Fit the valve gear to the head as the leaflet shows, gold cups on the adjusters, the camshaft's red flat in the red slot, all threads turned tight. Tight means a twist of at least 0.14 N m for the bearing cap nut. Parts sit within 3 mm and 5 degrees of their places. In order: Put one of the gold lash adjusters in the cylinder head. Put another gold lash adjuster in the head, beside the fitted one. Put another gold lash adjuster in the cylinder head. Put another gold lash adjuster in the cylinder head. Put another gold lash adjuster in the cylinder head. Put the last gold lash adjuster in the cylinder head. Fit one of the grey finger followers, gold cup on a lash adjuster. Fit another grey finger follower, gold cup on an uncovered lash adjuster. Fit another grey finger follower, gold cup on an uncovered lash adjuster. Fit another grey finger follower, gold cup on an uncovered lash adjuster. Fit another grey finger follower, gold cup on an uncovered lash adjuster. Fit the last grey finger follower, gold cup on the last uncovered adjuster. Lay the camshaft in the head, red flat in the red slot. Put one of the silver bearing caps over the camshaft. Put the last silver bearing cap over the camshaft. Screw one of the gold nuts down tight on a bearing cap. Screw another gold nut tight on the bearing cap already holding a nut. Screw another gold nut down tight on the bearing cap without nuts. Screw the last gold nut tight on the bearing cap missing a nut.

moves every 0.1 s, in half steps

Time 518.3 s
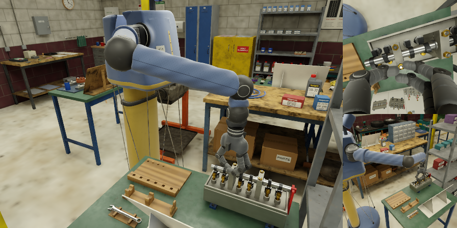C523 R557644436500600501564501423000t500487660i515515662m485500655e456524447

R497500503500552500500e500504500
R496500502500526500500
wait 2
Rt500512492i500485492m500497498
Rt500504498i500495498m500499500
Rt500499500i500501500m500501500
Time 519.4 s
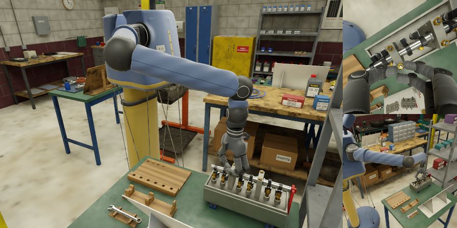C523 R557645436500600501549501413004t500484660i515517661m485503656e455524447

Rm500512503
R502496504m500511503
Ri500498500m500506503
Ri500496500
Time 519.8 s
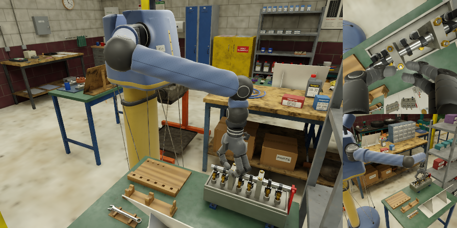C523 R557645436500600501550501413016t500481659i515522661m485516659e455524447

Ri500496499
Rt500501500i500497499
hold
hold
R499484503
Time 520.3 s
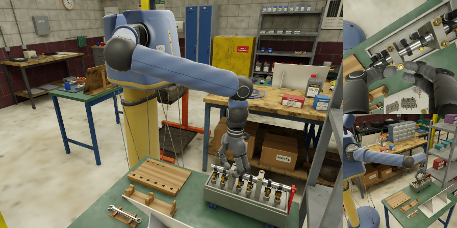C523 R557645436500600501550501413014t500481659i515518660m485517660e455524447

R500470504
R500450504e503462501
R498434505t500495500i500504500m500505500e501444502
R498416510t500487501i500513500m500513500e496452502
